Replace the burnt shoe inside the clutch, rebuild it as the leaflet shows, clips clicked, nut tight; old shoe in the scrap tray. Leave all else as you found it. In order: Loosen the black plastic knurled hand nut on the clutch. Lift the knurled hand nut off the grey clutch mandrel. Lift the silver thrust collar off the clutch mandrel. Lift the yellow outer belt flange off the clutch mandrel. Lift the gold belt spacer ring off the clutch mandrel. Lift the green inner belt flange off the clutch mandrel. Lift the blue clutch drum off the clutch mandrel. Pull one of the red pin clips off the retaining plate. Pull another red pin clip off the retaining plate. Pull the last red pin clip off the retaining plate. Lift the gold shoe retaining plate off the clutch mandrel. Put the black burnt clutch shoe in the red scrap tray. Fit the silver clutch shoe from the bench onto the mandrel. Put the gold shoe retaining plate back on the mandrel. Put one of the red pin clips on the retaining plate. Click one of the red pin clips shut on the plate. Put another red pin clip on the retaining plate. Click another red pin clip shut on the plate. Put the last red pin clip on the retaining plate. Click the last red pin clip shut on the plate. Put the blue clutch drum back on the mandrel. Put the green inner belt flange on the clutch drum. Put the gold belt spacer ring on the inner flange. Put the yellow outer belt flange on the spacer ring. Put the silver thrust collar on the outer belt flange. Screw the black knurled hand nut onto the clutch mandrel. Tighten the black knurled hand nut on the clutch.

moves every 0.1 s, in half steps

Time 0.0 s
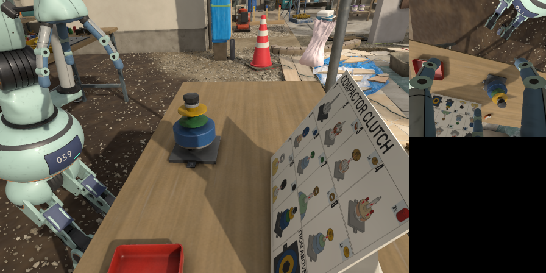C532 R431545384500600501541500591142t500418647i571541647m429541647e367467441

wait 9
R502500501t500501500i499500500m501500500
R508504506500506500500t500512500i490494500m510494500
R517508511500516500500
R528514519500524500500t500510499i491495499m509495499
R536516525500530500500t500507499i491495499m509495499
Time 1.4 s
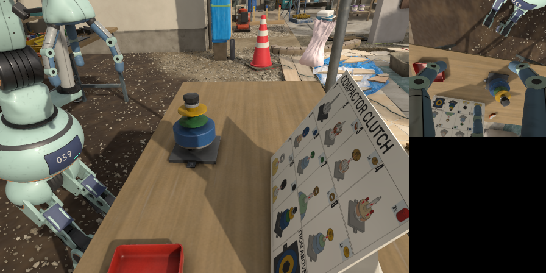C532 R434546386500600500551500586123t500430647i560535647m440535647e368468440

R541518528500534500500t500506500i490495500m510495500
R543520529501536498500t500505500i490494500m510494500
R543520529501534498500t500506500i489494500m511494500
R541520528501534498500t500507500i490494500m510494500
R541518528501536498500t500508500i490494500m510494500
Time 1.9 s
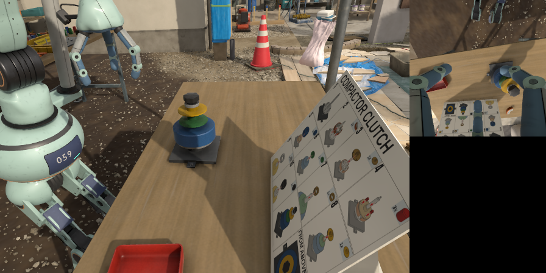C532 R446552394500600500576500565094t500440646i545526647m455526647e373469437

R543518529500536500500t500509500i490494495m510494495
R541518528500534500500t500509500i490494492m510494492
R541520528501534498500t500509500i494496494m506496494
R541520528501536498500t500511495i496497494m504497494
R542520531501536498500t500512492i497498495m504498495
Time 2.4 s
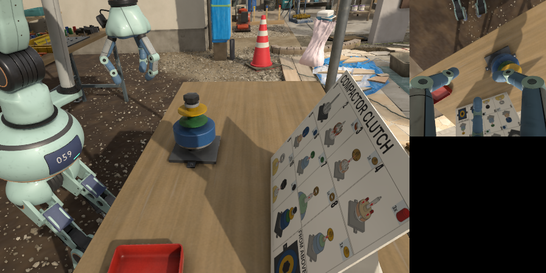C532 R457557402500600500593500537064t500455645i532518639m468518639e380471435

R542520531500536500500t500509492m503499496
R541518528500534500500t500506494
R541518528501534498500t500503496
R541520528499536497500t500503499i497499499m502499499
R543520529500536500500t500504501i491495496m508495496
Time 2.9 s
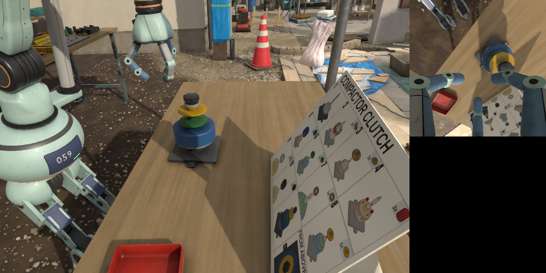C532 R468562410500600500600500504052t500466636i529517635m471517635e389475435

R543520529500536500500t500499500i500501500m499500500
R543520529501536498500t500499498i503501501
R541518528501534498500
R540518527501532498500i502501501m498501501
R536518525500530500500
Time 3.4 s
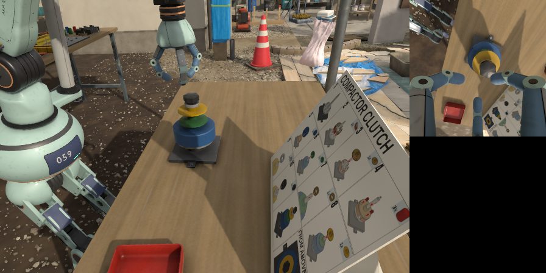C532 R480568417500600500596500471052t500466635i529516635m471517635e398479435

R528512519500524500500
R520508513501524498500
R510504507501550498500
R503502502500578500500
R500500500500594500500
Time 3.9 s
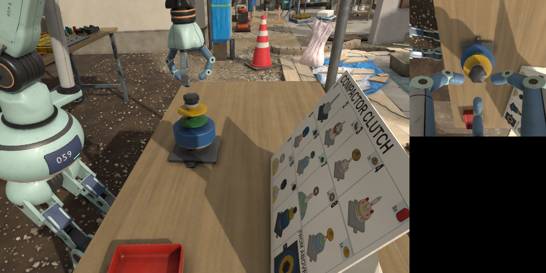C532 R485570421499600500575500434052t500466635i529517635m471517635e403482435

R500500500501596498500
R500500500501598498500
R500500500500596500500
R500500500500596500500
R500500500500596500500
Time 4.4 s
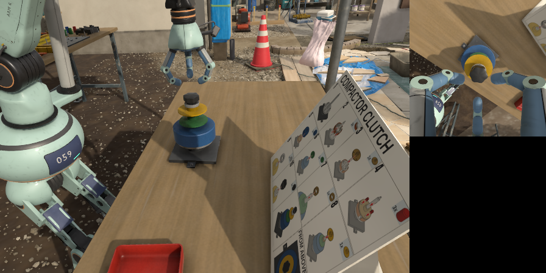C532 R485570421500600500494500400052t500466635i529517635m470517635e402482435

R500500500500596500500
R500500500500596500500
R500500500500596500500
R500500500501590498500
R500500500500558500500
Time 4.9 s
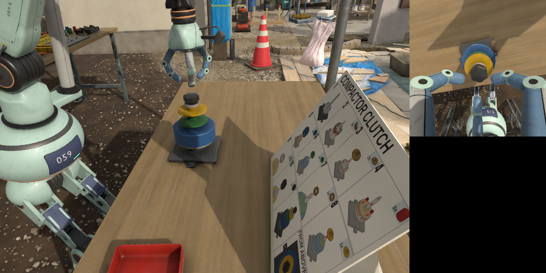C532 R485570421500600500418500442052t500466635i529517635m470517635e402482435

R500500500500520500500
R500500500
hold
hold
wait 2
R498508499500506500500
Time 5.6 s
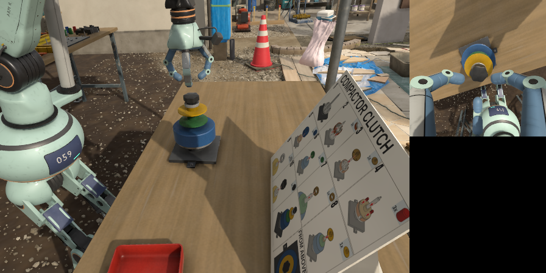C532 R485570421500600500414500449052t500466635i529517635m470517635e402482435

R499518497500514500500
R498532496500518500500
R498542496500520500500
R499544497500512500500
R501540498500504500500
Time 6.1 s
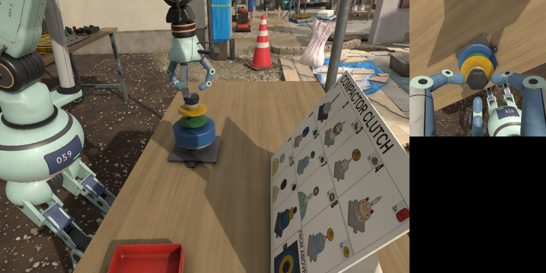C532 R484578420500600500407500462052t500466635i529517635m470517635e404483435

R501530498
R500522500
R499512502
hold
hold
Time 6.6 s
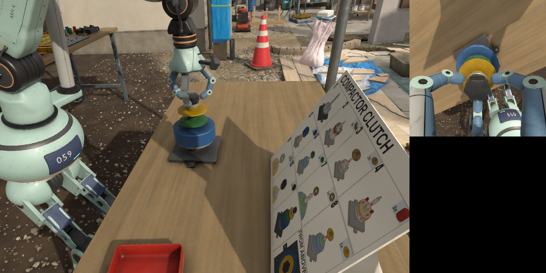C532 R484583420500600500407500462052t500466635i529517635m470517635e406485434

hold
Rt500511498i491495498m510495498
Rt500508497i491495496m509495496
Rt500503499i498499498m502499498
Rt500498500i495497497m505497497
Rt500509495i482489488m518489488
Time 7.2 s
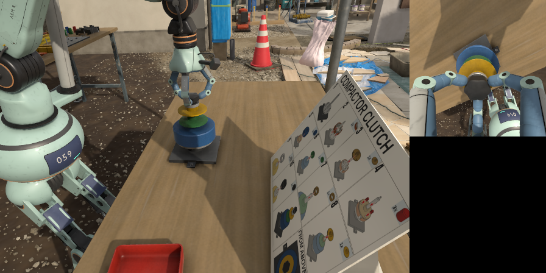C532 R484583420500600500407500462040t500471633i524514633m476514633e406485434

Rt500520488i471483476m529483476
Rt500523486i470483473m530483473
Rt500520488i472485476m528485476
R503496499500492500500t500518490i473486479m526486479
R503496499500476500500t500517491i474486481m525486481
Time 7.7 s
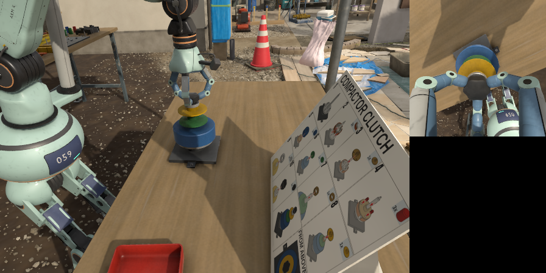C532 R484584420499600500409500458035t500473633i522512632m478512632e406485434

R503496499500466500500t500516492i476487482m524487482
R502496501498462499500t500514492i477487483m523488483
R502496501498462499500t500513493i478488484m522488484
R502496501500462500500i479489485m521489485
R502496501500448500500t500512494m521489486
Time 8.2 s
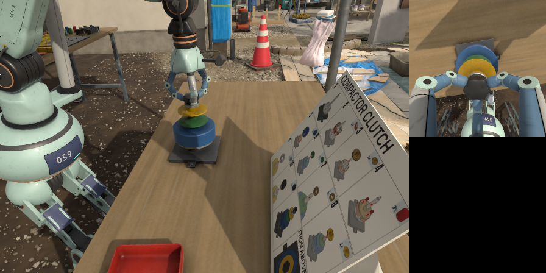C532 R484584420499600500429499429036t500473633i522512632m478512632e406485434

R502496501500422500500i480489486m520490486
R502496501500402500500t500511494
R502498501500398500500
R499498502500396500500
R499498502500396500500i481490487m520490487
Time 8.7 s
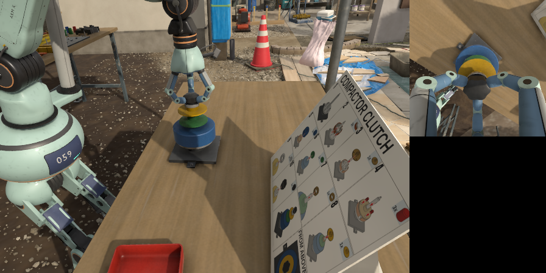C532 R484584419500600500512500401036t500473633i522512632m478512632e406485434

R499498502500396500500
R499498502500396500500
R498498503499396502500
R496498502499396502500
R496498502500396500500
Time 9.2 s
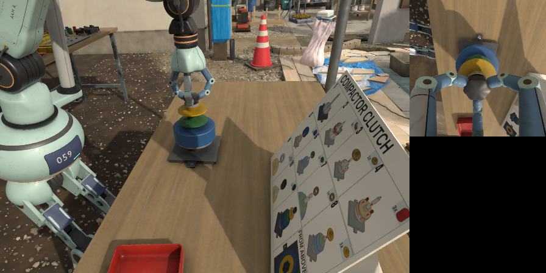C532 R485583420500600500589500454036t500473633i522513632m478512632e406485434

R497498501500398500500
R496498499500396500500
R496498499498396499500
R496498499497398501500
R496498499499396502500
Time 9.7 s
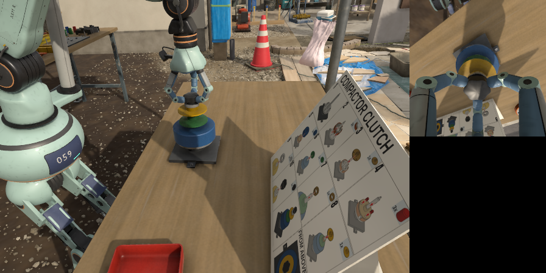C532 R485583420500600500589500546036t500473632i522513632m478512632e406485434

R497498498499394502500
R497498498500396500500
R497498498500398500500
R497498498498394499500
R498498496498394499500t500510495
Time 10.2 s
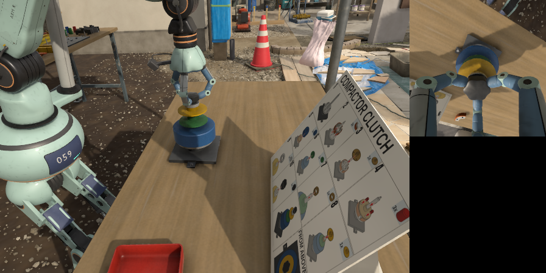C532 R484583420500600500512500599036t500473633i522513632m478512632e406485434

R498498496497396501500
R498498496497398501500
R498498496500396500500
R499500497500394500500
R501500496500396500500
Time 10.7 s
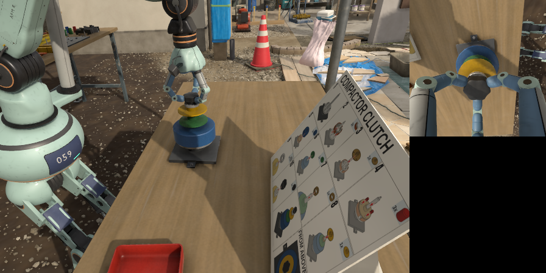C532 R484583420500600500425500567036t500473633i522512632m478512632e406485434

R501500496498420499500
R501500496498460499500
R501500498
R501500498500498500500m520491487
hold
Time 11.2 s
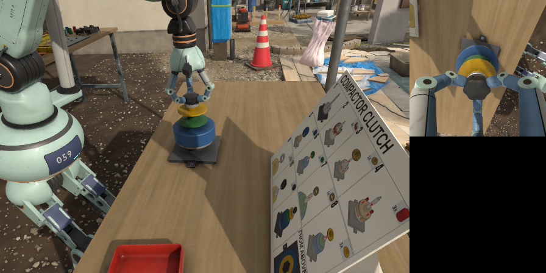C532 R484583420500600500410500544036t500473633i522512632m478512632e406484434

hold
Rt500505498i490494495m511495495
Rt500499500i499500500m501500500
Rt500498500i502501500m498501500
Rt500496500i503502500m497502500
Rt500494502i507504502m493504502
Ri507504503m493504503
Rt500498501i504502502m495503502
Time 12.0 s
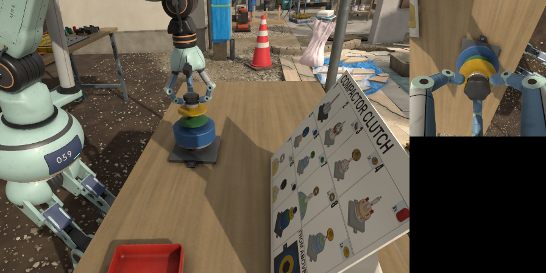C532 R484583420500600500410500544050t500466635i528516634m472516634e406484434

Rm499501500
R500500500500508500500
R500498500500524500500m501500500
R500498500500548500500
R500498500500578500500
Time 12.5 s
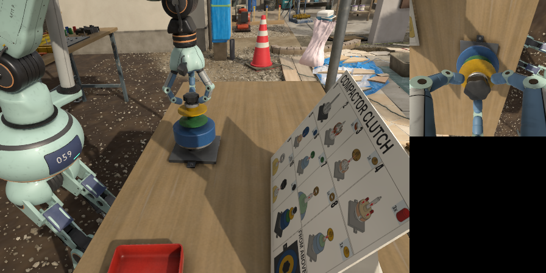C532 R484583420500600500420500560052t500466635i529517635m471517635e406484434

R500500500500598500500
R502500501500602500500
R502500501503606499500
R500500500503606499500
R498500499500604500500
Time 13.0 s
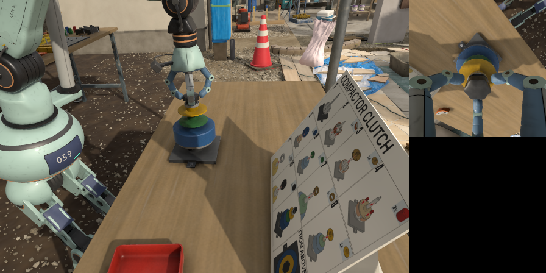C532 R484583420500600500502500600052t500466635i529517635m471517635e406484434

R500500500500606500500
R500500500500604500500
R500500500500604500500
R500500500501606498500
R500500500501606498500
